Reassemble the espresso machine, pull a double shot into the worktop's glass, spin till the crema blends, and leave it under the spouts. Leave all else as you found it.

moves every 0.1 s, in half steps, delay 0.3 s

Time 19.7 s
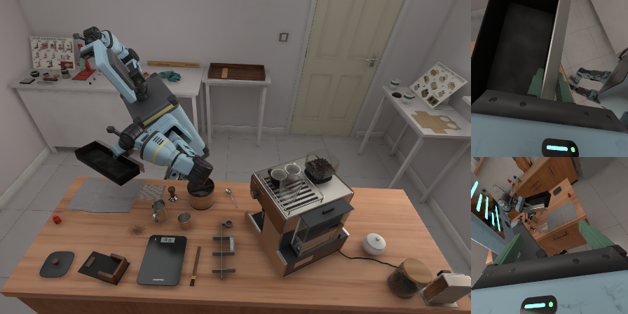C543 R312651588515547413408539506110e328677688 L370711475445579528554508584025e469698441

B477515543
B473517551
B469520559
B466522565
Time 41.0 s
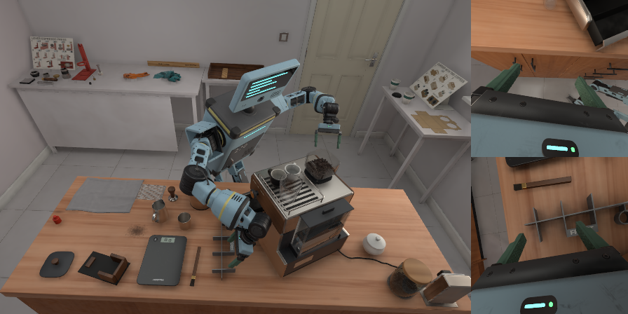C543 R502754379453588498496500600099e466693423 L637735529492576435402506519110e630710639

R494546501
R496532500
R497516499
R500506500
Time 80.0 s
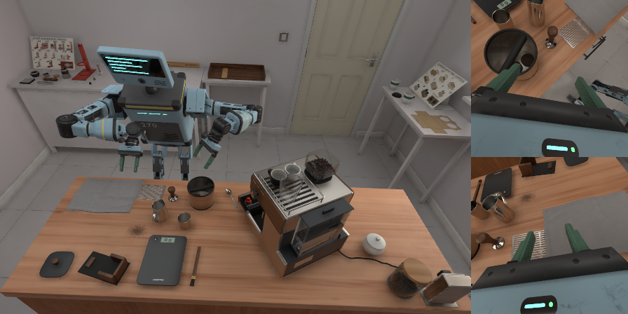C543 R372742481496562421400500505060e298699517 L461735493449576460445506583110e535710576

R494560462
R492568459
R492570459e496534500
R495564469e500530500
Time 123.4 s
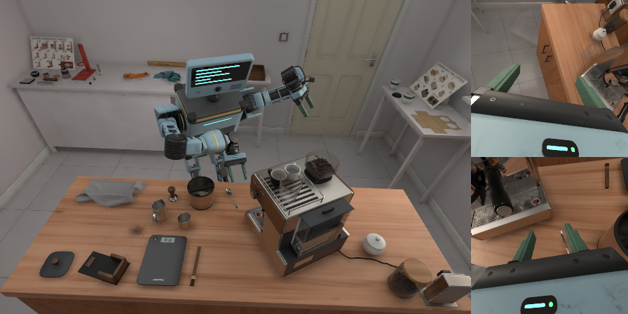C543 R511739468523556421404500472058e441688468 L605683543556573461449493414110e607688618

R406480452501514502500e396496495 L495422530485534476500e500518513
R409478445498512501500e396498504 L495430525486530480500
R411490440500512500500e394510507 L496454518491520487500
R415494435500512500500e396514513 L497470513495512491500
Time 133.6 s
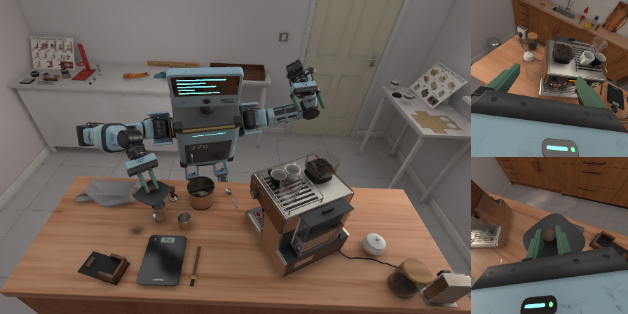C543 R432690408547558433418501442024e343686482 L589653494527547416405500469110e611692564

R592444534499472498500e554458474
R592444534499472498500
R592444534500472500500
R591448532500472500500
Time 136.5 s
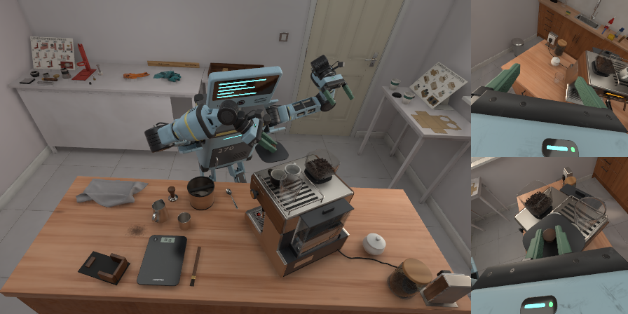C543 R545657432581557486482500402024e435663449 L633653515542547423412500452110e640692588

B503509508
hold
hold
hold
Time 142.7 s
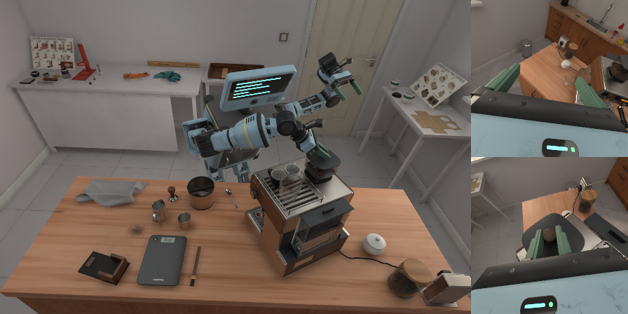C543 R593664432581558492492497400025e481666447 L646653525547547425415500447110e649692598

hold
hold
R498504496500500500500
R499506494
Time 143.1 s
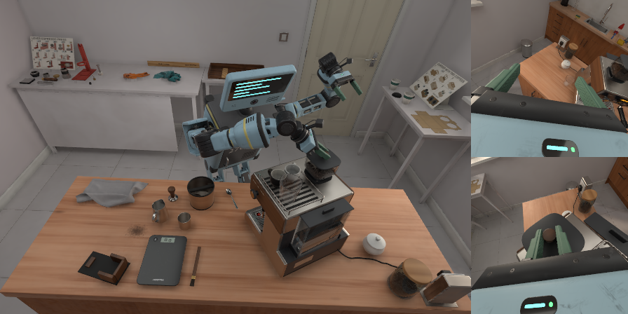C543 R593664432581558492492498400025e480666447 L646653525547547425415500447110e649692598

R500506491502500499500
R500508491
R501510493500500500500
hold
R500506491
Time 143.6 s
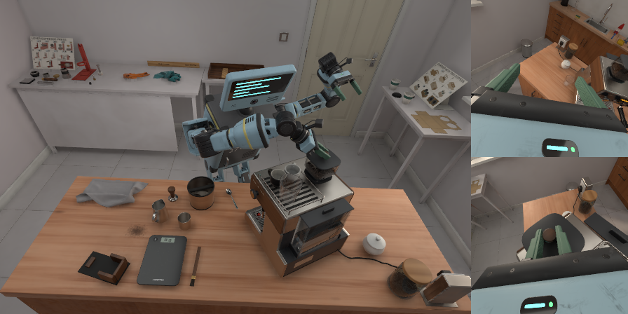C543 R593664432582557493492498400025e480666447 L646653525547547425415500447110e649692598

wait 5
R499506494
R500506496
hold
R501506497
R501504497501500502500
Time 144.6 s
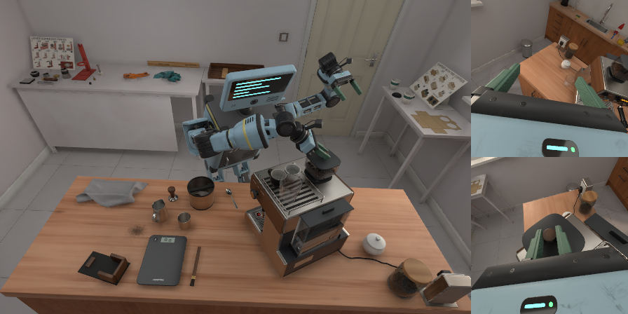C543 R593664432582557493493498400025e480666447 L646653525547547425415500447110e649692598

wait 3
R502504495
hold
R500506496
R499506494
R497506495
R498504496
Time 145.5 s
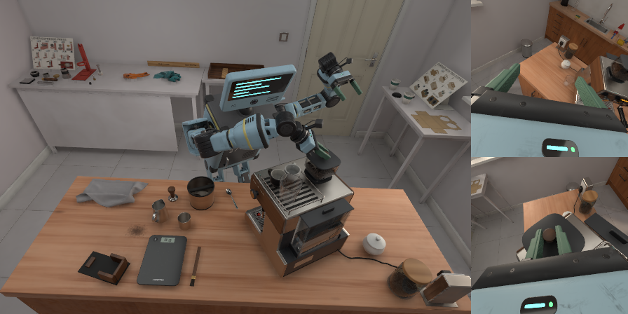C543 R593664432582557493493498400025e480666447 L646653525547547425415500447110e649692598

hold
R499504498
R497504499
R500504500
R502504499
hold
R504504498
R504504500
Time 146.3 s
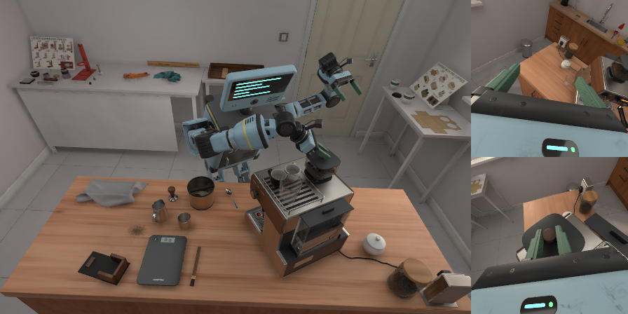C543 R593664432582557493493498400025e480666447 L646653525547547425415500447110e649692598

R505504497
R506504495
hold
hold
R504506495500500500500
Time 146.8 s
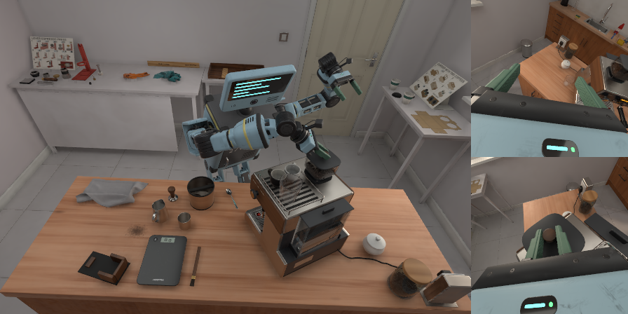C543 R593664432582557493493498400025e480666447 L645653525547547425415500447110e649692598

R503506496
R501506497
hold
R500504500
hold
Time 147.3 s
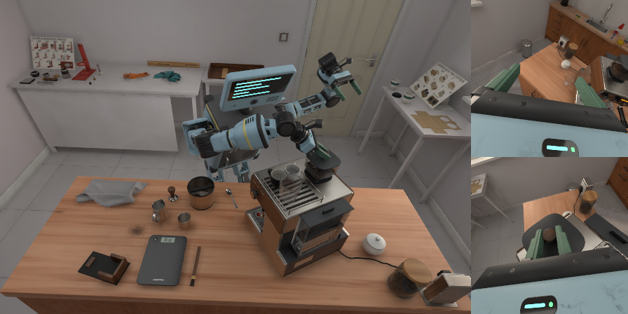C543 R593664432582557493493498400025e480666447 L646653525547547425415500447110e649692598

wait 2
R498504501
R497504499
hold
R495504498
R494504501
hold
R491502500
R494502501
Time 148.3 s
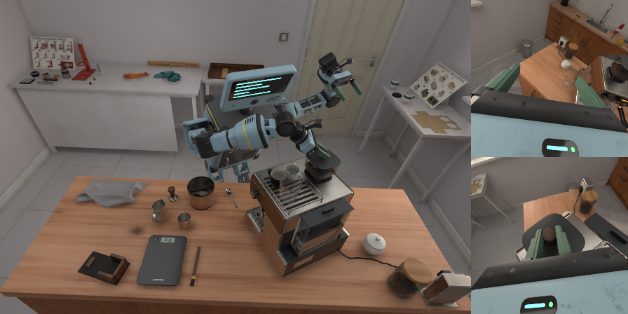C543 R593664432582557493493498400025e480666447 L646653525547547425415500447110e649692598

R497502499
R498502501
R500500500
R500498500
R502494499
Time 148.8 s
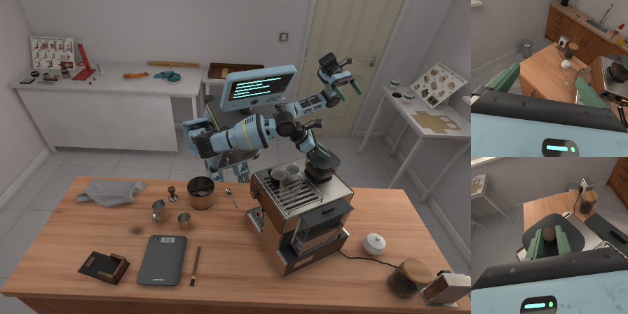C543 R593664432582557493493498400025e480666447 L646653525547547425415500447110e649692598

hold
R501500502
R501504502
R500506500
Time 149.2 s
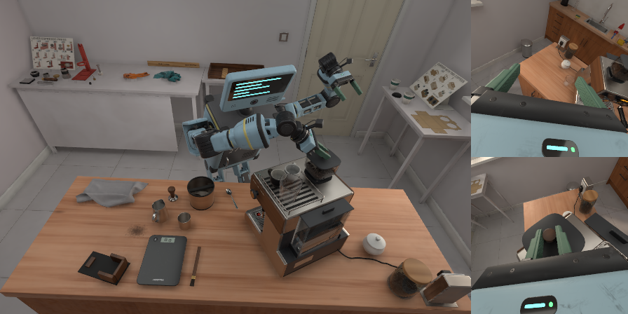C543 R593664432581558493493498400025e480666447 L646653525547547425415500447110e649692598

R502506499499502498500
R502506499
hold
hold
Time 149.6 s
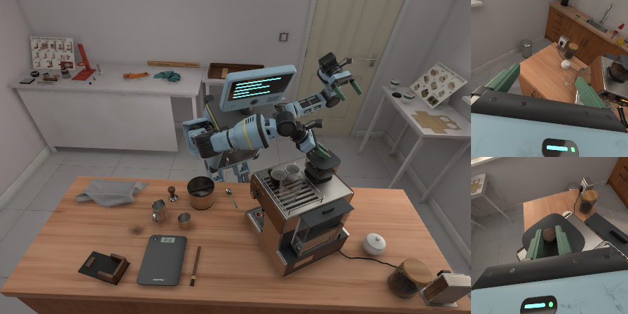C543 R593664432582557493493498400025e480666447 L646653525547547425415500447110e649692598

R501506502
hold
R502506504
R503506505
R504506507501500502500
R505506506
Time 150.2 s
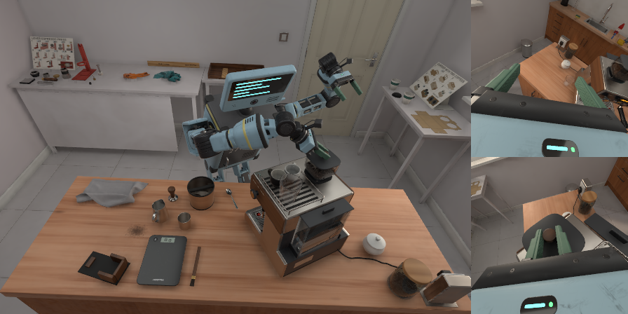C543 R593664432582556492492498400025e479666447 L646653525547547425415500447110e649692598

R506506508
R509506509
R510506511
R513506512
R512506510501500502500
R508506507
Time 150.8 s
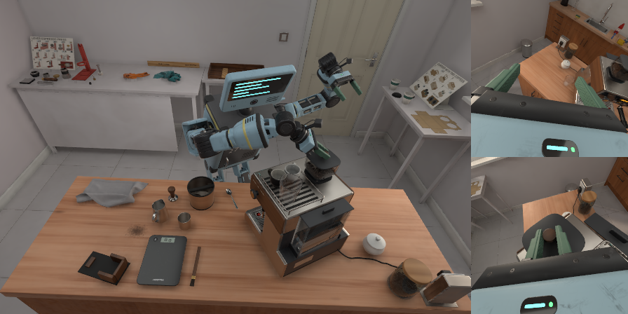C543 R593664433582556491491498400025e480666447 L645653525547547425415500447110e649692598

R505506504
R504504503501498502500
R503500501
R501500502
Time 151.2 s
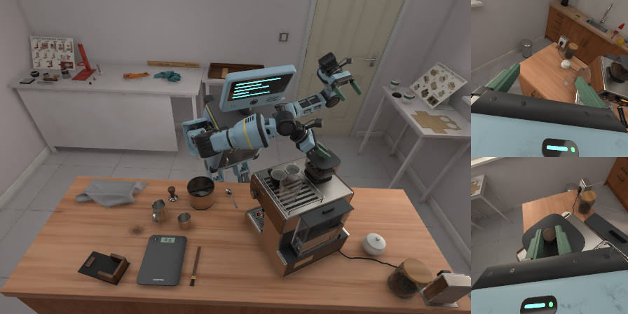C543 R593664433582557491491497400025e480666447 L645653525547547425415500447110e649692598

R500502500
R500504500500500500500
R499504498500502500500
hold
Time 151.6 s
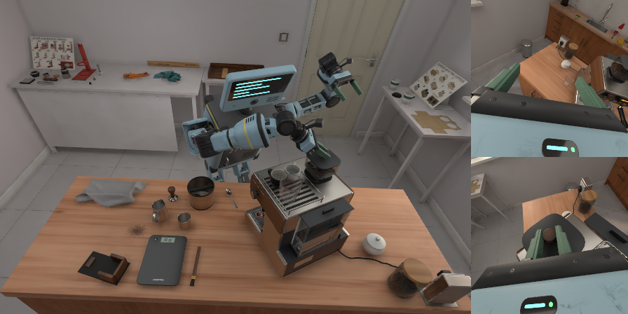C543 R593664433582557492492497400025e480666447 L646653525547547425415500447110e649692598

hold
R502504499
R504506498
R504506495
R506506495501502502500
R506506495
R507506492
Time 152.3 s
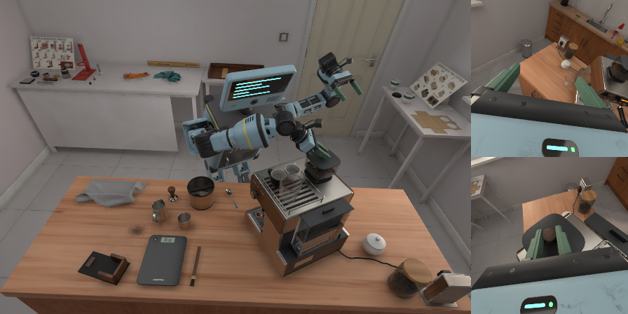C543 R593664432582557491491498400025e480666447 L646653525547547425415500447110e649692598

hold
R508506489
R506506490
R505506493498500501500
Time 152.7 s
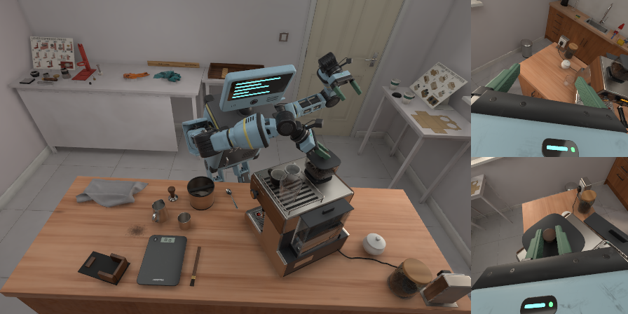C543 R593664432582557491491498400025e481666447 L645653525547547425415500447110e649692598

R504508494
R501508497
R499506498
R501506497500502500500
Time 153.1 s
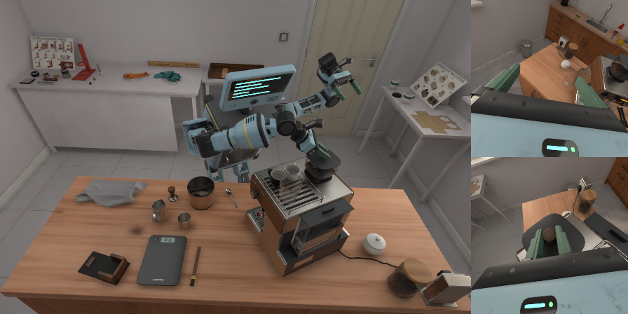C543 R593664432581557492491498400025e481666447 L645653525547547425415500447110e649692598

R502506495
hold
R502504495
R503504496
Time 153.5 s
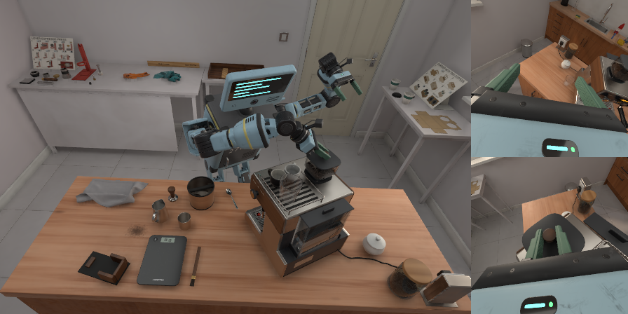C543 R593665432582557491491498400025e480666447 L646653525547547425415500447110e649692598

R503506496
R501506497501500502500
R502506499501498502500
R500506500
hold
R501506497
hold
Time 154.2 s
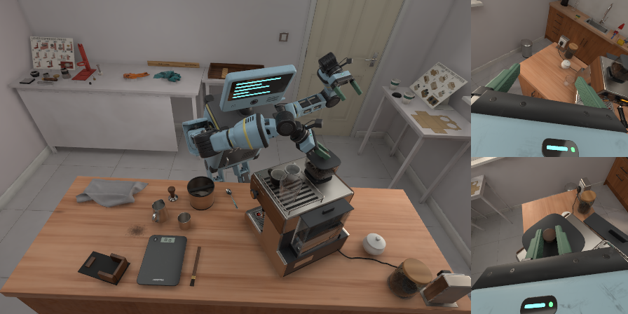C543 R593664432582557491491498400025e480666447 L646653525547547425415500447110e649692598

R498504496
R497504495
R498506492501502502500
R496504493
R493504490
R492506488
R490504489
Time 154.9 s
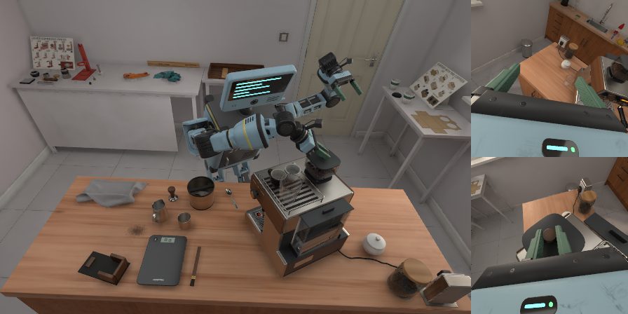C543 R593664432582557492491498400025e480666447 L646653525547547425415500447110e649692598

R499500498500500500500
hold
R498500496
hold
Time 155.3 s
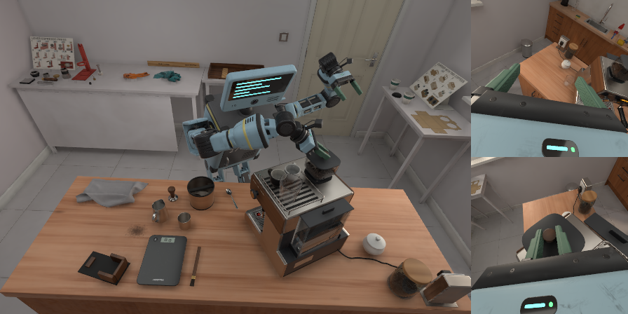C543 R593664432582557492492498400025e479667446 L646653525547547425415500447110e649692598

hold
R498500496500502500526
hold
R498500496500500500500
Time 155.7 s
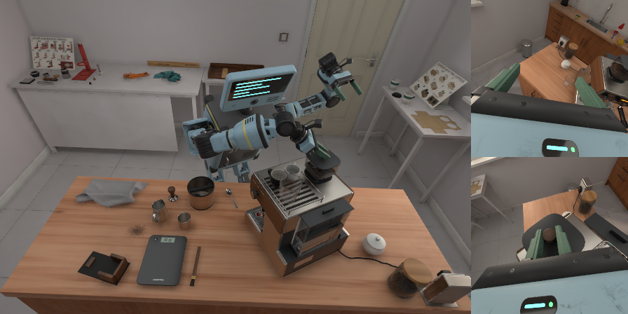C543 R593664432582557492492498400025e480667447 L646653525547547425415500447110e649692598

hold
hold
hold
R498498501 L501502497500502500500
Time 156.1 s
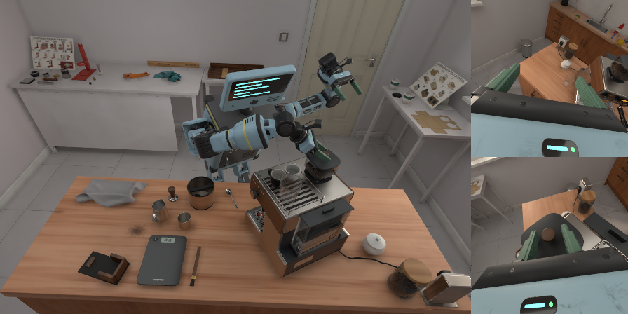C543 R593665432582557492492498400050e480667447 L646653525547547425415500447110e649692598

R492490502 L499506489496508497500
R483478502 L499518480493514495500
R471460504 L502538468490518494500
R465454511500504500540 L506558459488522495500
R471462526500512500540 L510574454488522495500
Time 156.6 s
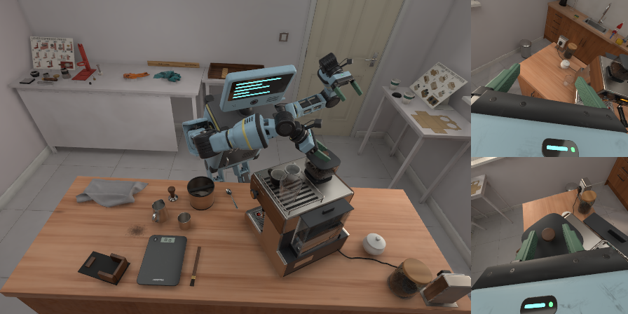C543 R592664432582557492492498400051e479666447 L646653524546546424414500449110e649693599

R482480531500514500534 L510570461489518497500
R492490520500510500500 L506540481495510498500
L502512495e491506513
Le493496508
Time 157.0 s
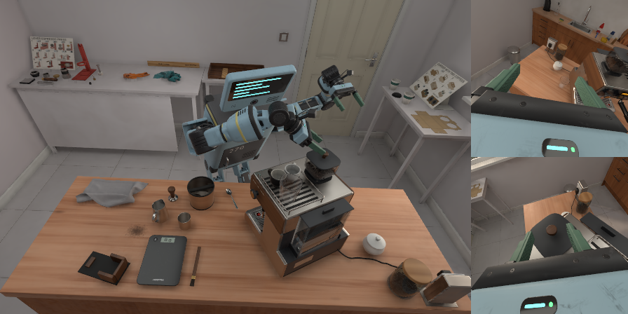C543 R585655435582557489488498401072e474661449 L647665515535538414407500462110e646704609

hold
Le492494506
hold
L500500500e494496510
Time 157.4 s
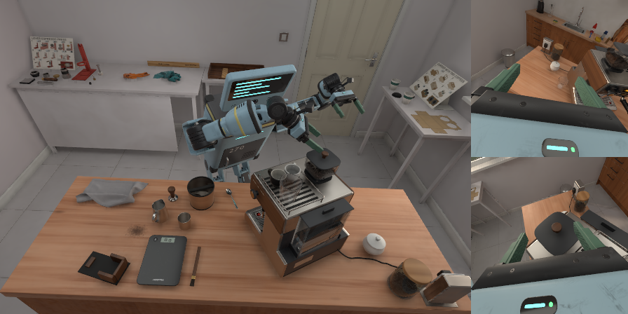C543 R584654437581557485483498401091e473659450 L648670513532535412406500466110e644707614

Le494494510
hold
R501500502500500500519 L500508496499502498500e489494517
R500500509500504500500 L505540479496508497500e473496543
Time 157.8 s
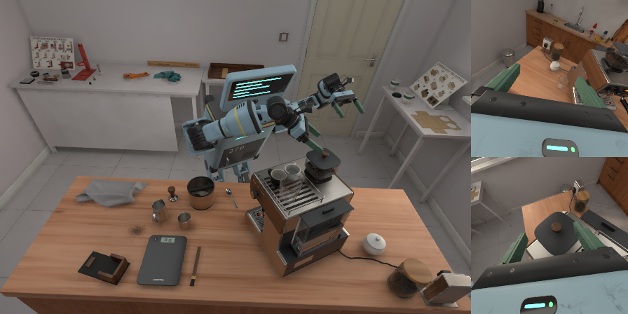C543 R585654438581557485484498401091e473659450 L648670513531535412406500466110e643706615

R501500515500506500500 L513576464495514498500
L516588461492514497500
L515592459490514498500
R499502498 L514592457492514497500
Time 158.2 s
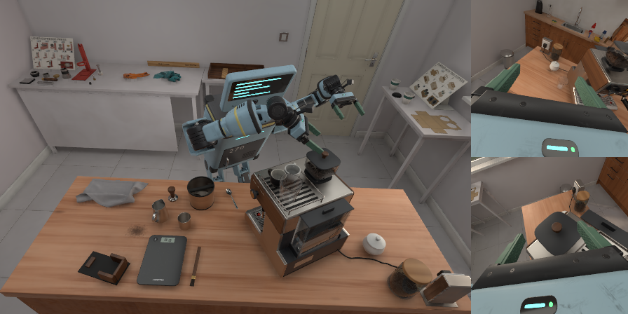C543 R585654438581557485482498402110e473659450 L648674511529534411405500469110e640704620

L514592457492514497500
L513592460493512499500
L513594460493512499500
L512594458493512499500
